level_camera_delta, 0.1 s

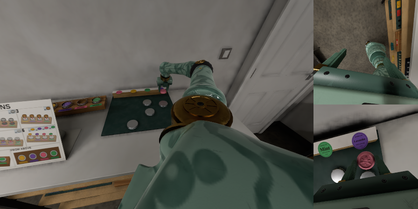R 54 448 745, -5 96 29, 99 0 15, 52. L -393 207 -272, 0 100 0, 34 0 94, 110. Base. Head -70 39. Camera 537, 0 63 78, 100 0 0

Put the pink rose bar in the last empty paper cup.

R458469499500500500497 L500500500 B500500500 E501500
